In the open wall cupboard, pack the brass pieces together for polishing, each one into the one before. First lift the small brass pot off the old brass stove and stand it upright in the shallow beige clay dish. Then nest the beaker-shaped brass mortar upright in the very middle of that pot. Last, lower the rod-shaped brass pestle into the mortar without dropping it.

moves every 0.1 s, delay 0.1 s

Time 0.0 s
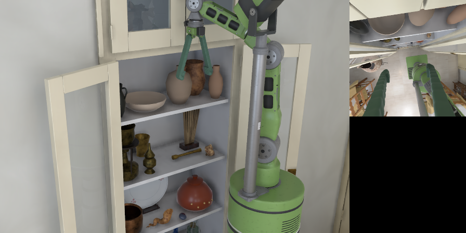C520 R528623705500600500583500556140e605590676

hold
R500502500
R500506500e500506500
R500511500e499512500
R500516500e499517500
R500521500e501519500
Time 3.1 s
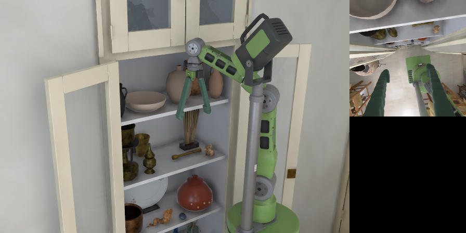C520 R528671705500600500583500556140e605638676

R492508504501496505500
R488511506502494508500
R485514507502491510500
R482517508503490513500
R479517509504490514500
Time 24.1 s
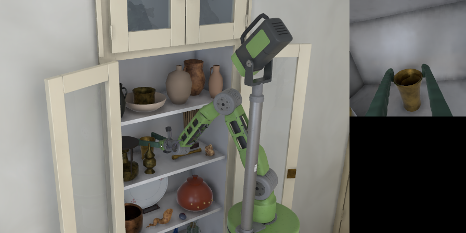C520 R460738794437518575576500564108e566650700

R510472487
R518468479
R524467473
R526468469
R528470466499501500500
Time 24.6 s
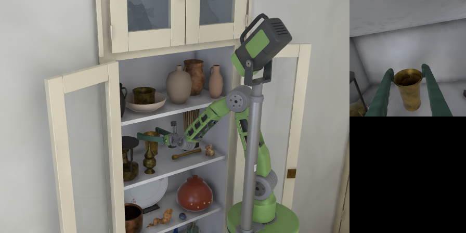C520 R469725784437517575576500564108e579643690

R529472465
R529474464500501500500
R529475463500502500500
R528475462
R527474462
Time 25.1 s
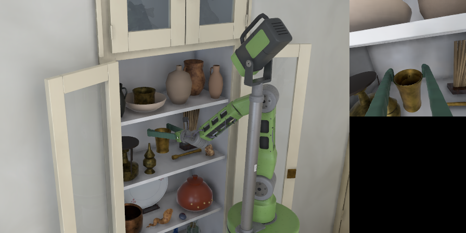C520 R485711763439517577578500562107e605638676

R526474462499500500500
R525473463
R523469464
R522466466
R518461470
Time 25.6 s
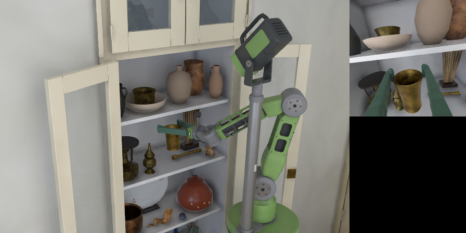C520 R499697743439517577579500562107e634641672

R512455476499498500500
R506450484
R501446491500498500500
R495445495500498500500
R492445497
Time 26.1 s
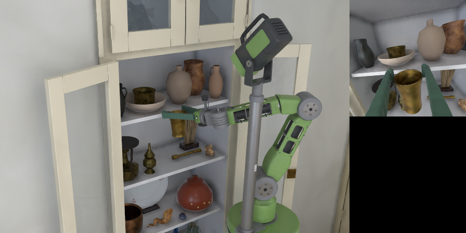C520 R503672733437518576577500564107e651647678

R490446498
R488447498
R485448499
R482450502501501501500
R476453505501502501500
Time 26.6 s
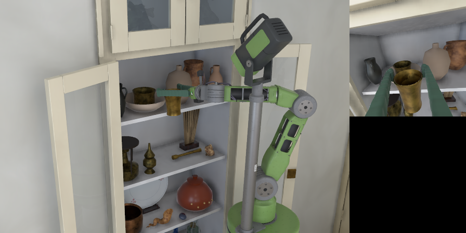C520 R496644733437518576577500564107e645644677

R471457508500502501500
R469464511500503501500
R470471513501503501500
R476480511501502501500
R484486507
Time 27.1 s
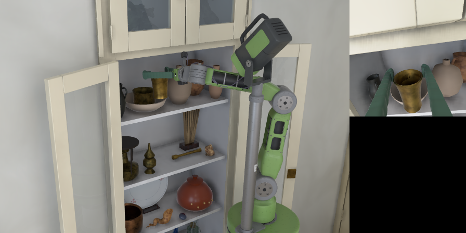C520 R480626739442518579581500559107e622639675

R494491503
R500495500500500500500
hold
hold
R501498499
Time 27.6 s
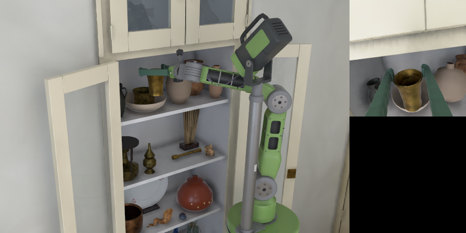C520 R477623740442517580581500559107e617638675

hold
R502498499
hold
hold
hold
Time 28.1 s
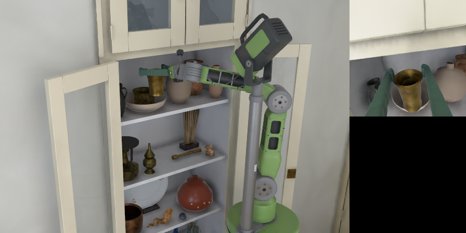C520 R477623740442517580581500559107e617638675

R496497506
R491497513
R484498522499499499500
R479497528
R477498532500498500500
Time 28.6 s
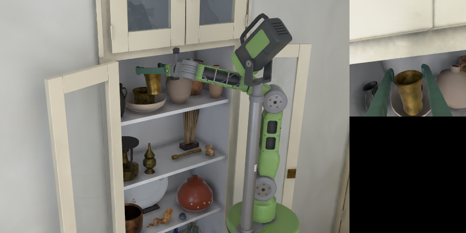C520 R471623748441518579580500560107e613638674

R476499532500498500500
R479503529
R482509524500499500500
R490519513
R499528503
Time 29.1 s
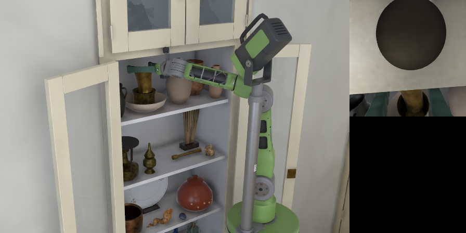C520 R459627764439517578579500562104e600638677

R502537498500500499460
R499531500500500499460
R499514500499500500460
hold
R501501499499500499460
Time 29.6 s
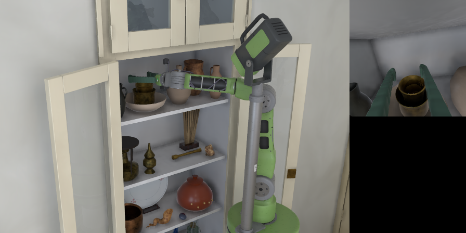C520 R459639764439517578579500562089e602638676

R499502501500500499460
R500500501500500500460
R500500500500500500460
R500500500500500500460
R500500500500500500460
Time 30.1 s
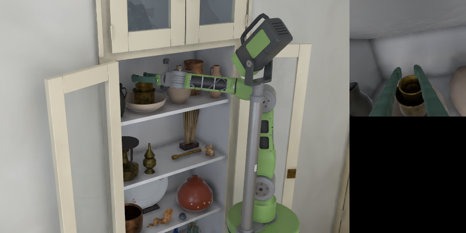C520 R459639764439517578579500562044e602638676

R500500500500500500460
hold
hold
hold
hold
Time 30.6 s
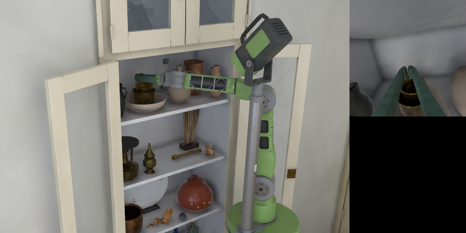C520 R459639764439517578579500562000e602638676

R502500504500500500540
R503500507500500500540
R502500505500500500540
R500500501500500500540
R500500500500500500540
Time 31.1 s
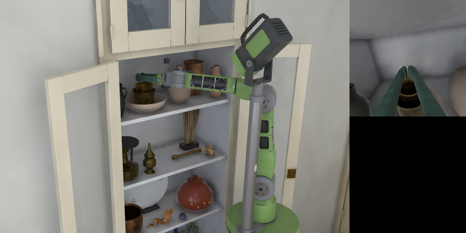C520 R460639766439517577579500562009e603638676

R500500501500500500540
R500500500500500500540
R500500500500500500540
R500500500500500500540
R500500500500500500540
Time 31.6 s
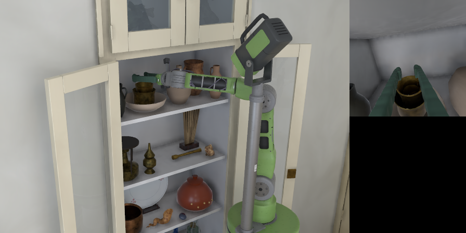C520 R460639766439517578579500562053e603638676

R500500500500500500540
R500500500500500500540
R500500500500500500540
R500500500500500500540
hold
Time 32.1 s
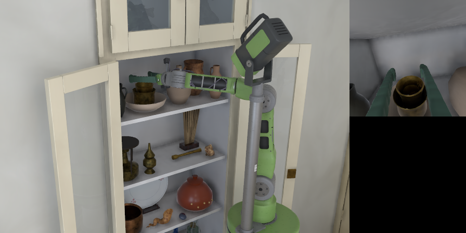C520 R460639766439517577579500562098e603638676

hold
hold
hold
hold
hold
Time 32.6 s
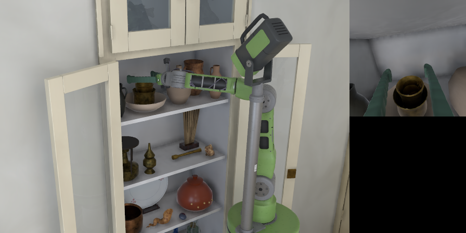C520 R460639766439517577579500562125e603638676

R500505500
R500511500
R500514500
R500515500
R500513500
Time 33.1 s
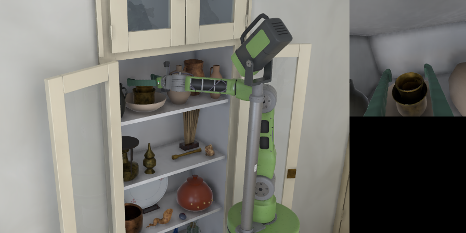C520 R460644766439517577579500562125e603638676

R500510500
hold
hold
hold
R500501500500500500460
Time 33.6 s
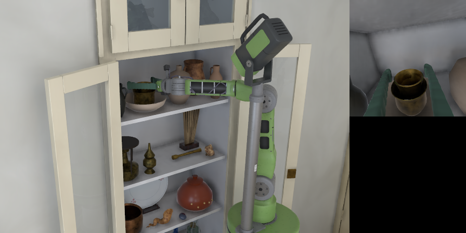C520 R460647766439517578579500562125e603638676

R500501500500500500460
R500500500500500500460
hold
hold
R500500500500500500460
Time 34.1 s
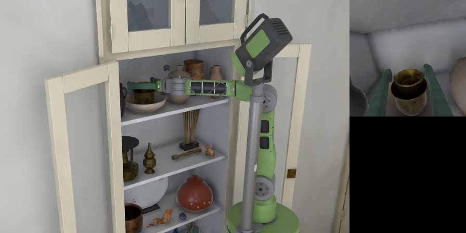C520 R460647766439517578579500562119e603638676

R500500500500500500460
R499500499500500500460
R498500499500500500490
R498500499500500500490
R499500499500500500490
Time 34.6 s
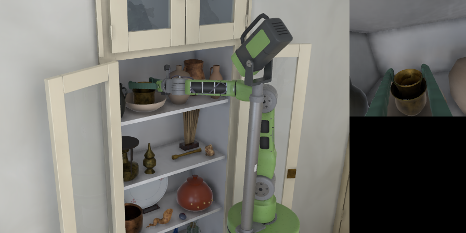C520 R460647766439517577579500562106e603638676

R499499499
R499497499
R498495498
R498494496
hold
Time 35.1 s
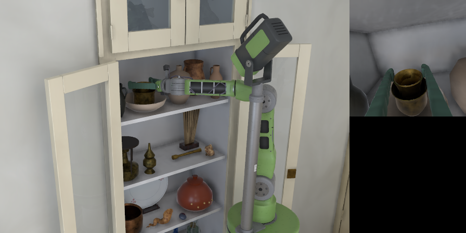C520 R459647766439517578579500562106e603638676

R502494498
hold
hold
hold
hold
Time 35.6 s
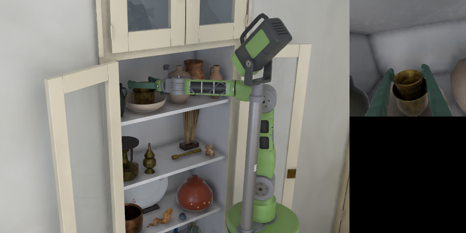C520 R459646765439517578579500562106e603638676

R502498501
R501499503
R501501502
R501502500
R502502499
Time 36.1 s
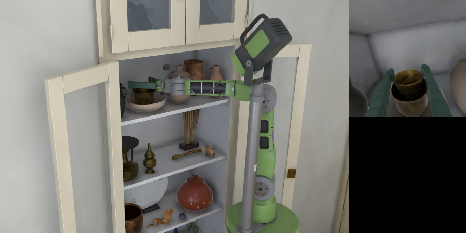C520 R460647766439516578579500562106e603638676

R501502500500500499519
R500502501
hold
hold
hold
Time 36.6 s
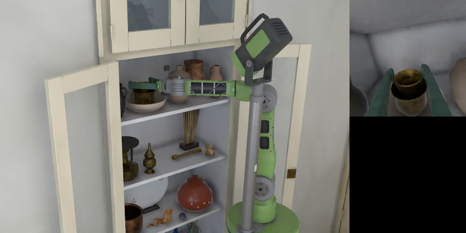C520 R460647766439516578579500562106e603638676

hold
hold
hold
hold
hold
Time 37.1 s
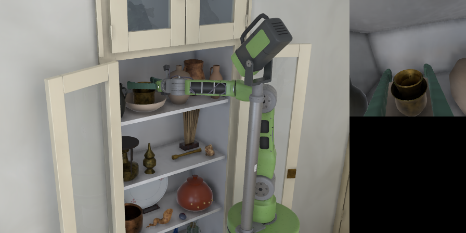C520 R460647766439517578579500562125e603638676

hold
hold
hold
hold
R499501500
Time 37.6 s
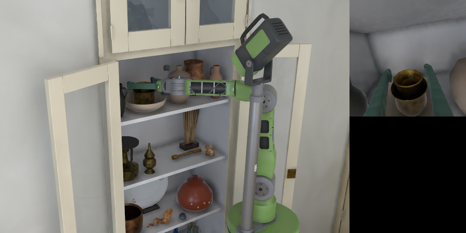C520 R460647766439517578579500562125e603638676

hold
hold
hold
R505498493
R511497485
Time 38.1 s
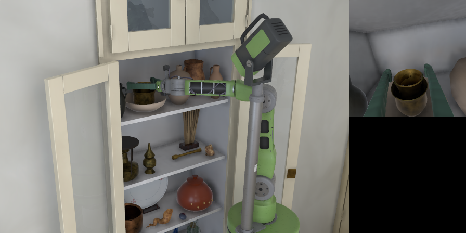C520 R460647766439517578579500562125e603638676

R519495476
R524494470
R528495465
R531497463499500499500
R536503465498501498500
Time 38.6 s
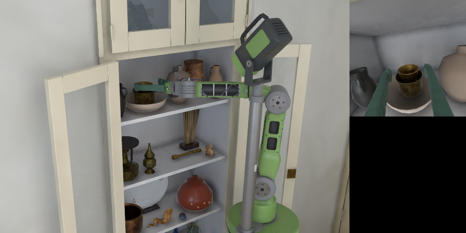C520 R472645750439516578579500562125e616638673

R540511470497503497460
R542521478496504495460
R543529486494505493460
R542535495494506492500
R539539500494507492500
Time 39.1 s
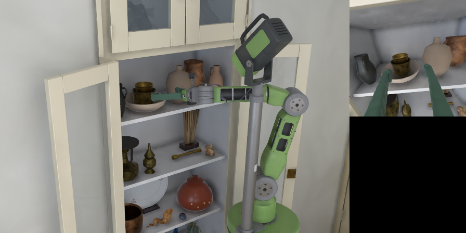C520 R495655737445525580582497557122e635641676

R536541504494509492460
R534543507495511492460
R532545511495512492460
R530546513495513493460
R526545518496515495460
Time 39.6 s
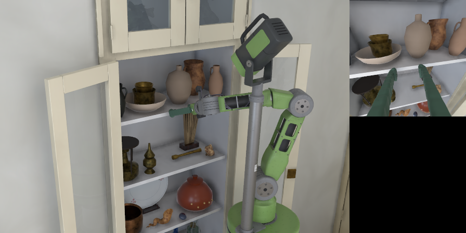C520 R515679741464539585590490542079e641643677

R523544522497516496466
R519543527497518497500
R517541531497519499500
R513539533498519500500
R512538534499519500500
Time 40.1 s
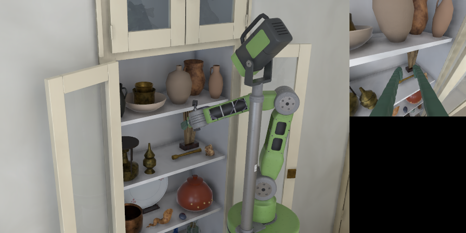C520 R526703756495544589599488512041e625639674

R510536536500519501500
R509535537501518502500
R508535537502518502500
R508534537502518503500
R507533538503518503500
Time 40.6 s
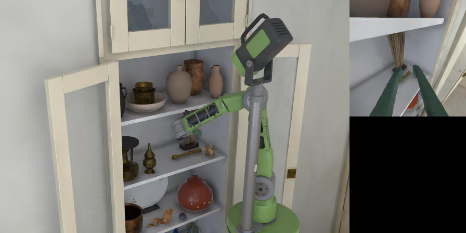C520 R532723776526544586596490475041e594639679

R508532539503518502500
R506532539503517502500
R505532539504517502500
R506529536504516503500
R505525533503514502500
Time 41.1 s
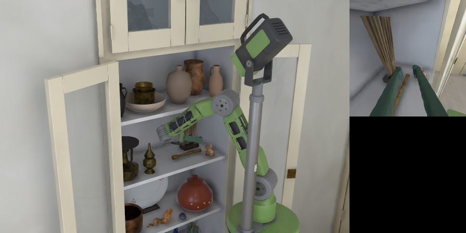C520 R536741797554541574582496443041e564650697

R504517525503510501500
R502512517502507501500
R501506508501503501500
hold
hold
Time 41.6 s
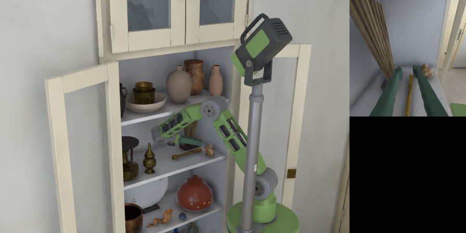C520 R538749807564540565571499430041e552662710

hold
hold
hold
R498505499499499502500
R497511498497498503500
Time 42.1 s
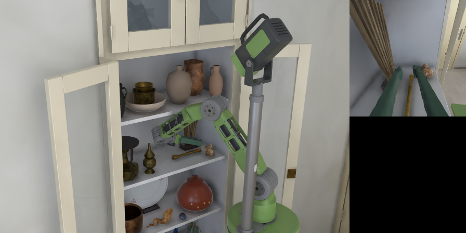C520 R537749807563541566572500431041e553661710

R497516497495497504500
R497519497494497505500
R497518496495498505500
R496515497495499505460
R497512497496499504500
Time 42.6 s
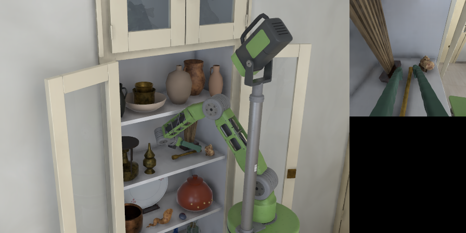C520 R536758805557551565575500434041e555660709

R498509497497500503500
R499505498498500502500
R500502500
hold
hold
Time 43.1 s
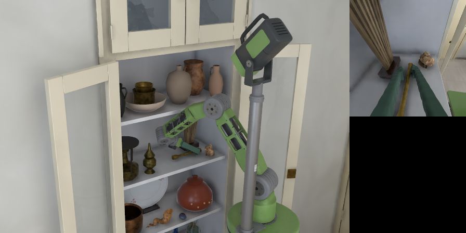C520 R535761805554556563576500434024e556659709

hold
hold
hold
hold
R500496500502498498500
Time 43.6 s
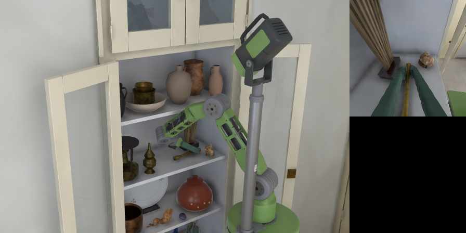C520 R535761805554556563575500434015e556659709

R501490500504497496500
R501485500506496495500
R501483500506495495500
R501482500507495495500
R501481499507495495500
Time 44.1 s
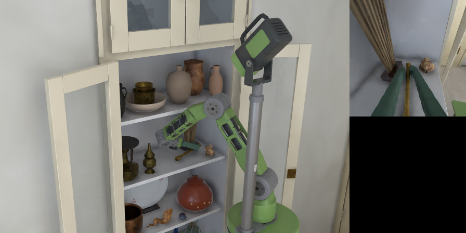C520 R535754805554546571580500440015e556658707

R501478499507495495500
R501474499507496494500
R501468499507496495500
R499464498507497496500
R500461497506497496500
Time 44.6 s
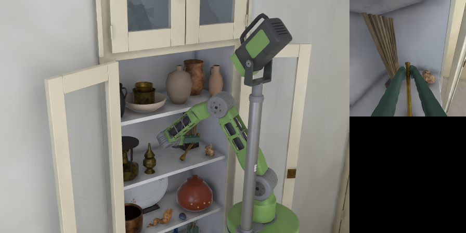C520 R536740804550530581585500447015e559654702

R500461497506497496500
R501460496506497497500
R501459491506497499500
R504461479506496503500
R508463468507494508500
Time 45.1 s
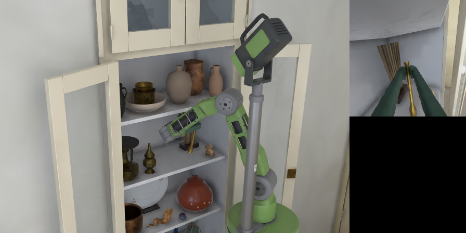C520 R536718800546519587588503453015e568648695

R512469461506493512500
R513476458503494515500
R512481457501494516500
R511482458500494516500
R510480461500493516500
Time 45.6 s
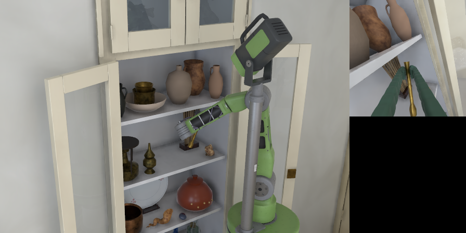C520 R542703778527521594590529467015e597639678

R507477464499493516500
R504473467497492516500
R501468470497491516500
R498462475497490515500
R494458479497490515500
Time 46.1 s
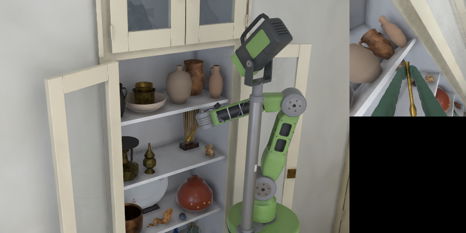C520 R545688759503529596581555481015e633641672

R490453482498489515500
R488450485498489514500
R485449489499489514500
R482450493500490514500
R479450499501492514500
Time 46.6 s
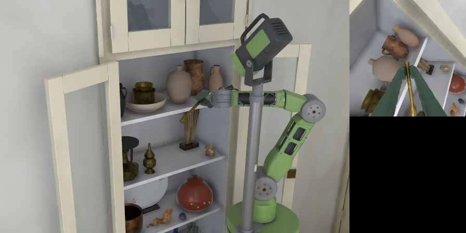C520 R539662751475531592567574493015e654649675

R476451504502493514500
R473454508503493513500
R471457511505494512500
R468459514506495510500
R465462517507495508500
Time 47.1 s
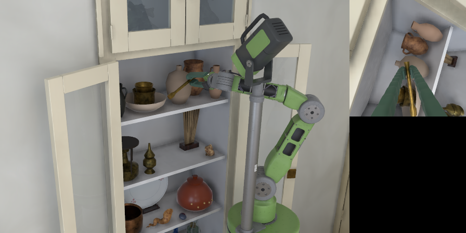C520 R524636754458519589548588503015e652648670

R463465519509495505500
R463469521511496501500
R464475521514496496500
R465482520515497492500
R471487517514498491500
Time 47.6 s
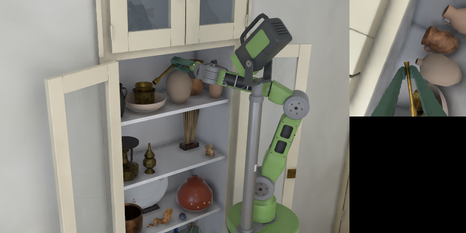C520 R504619765451502587547585524015e636642667

R476491514512498491500
R484494510509499492500
R490496506506500495500
R495497503503500498500
hold
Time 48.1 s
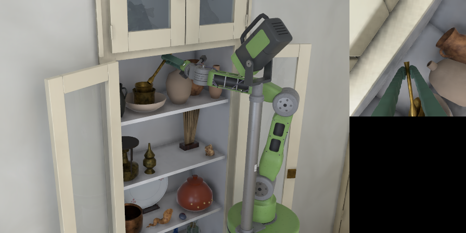C520 R494615771450494586558572539015e625639669

hold
hold
R495500508500501501500
R490500515502503500500
R484504511504504498500
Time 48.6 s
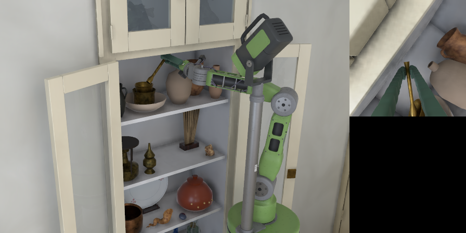C520 R493615774451494587558572539015e623639669

R482507502506503495500
R483508493507502493500
R485509489507500493500
R486511489506499493500
R488512489506499492500
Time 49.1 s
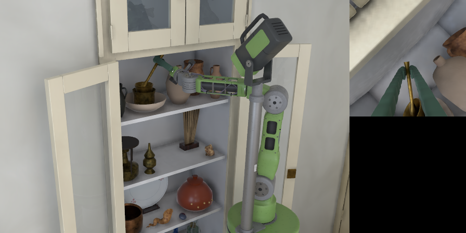C520 R483619773453488588568559544015e615638673

R488512490506500492500
R489513491506500492500
R489517492506499493500
R492519494505500494500
R495519496504500495500
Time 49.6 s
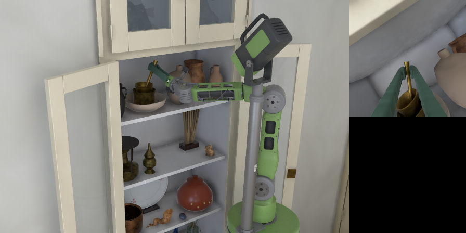C520 R477628767451485586575542551015e612638674

R496517497502500496500
R499514498501500498500
R500510499501500499525
R500506500
hold
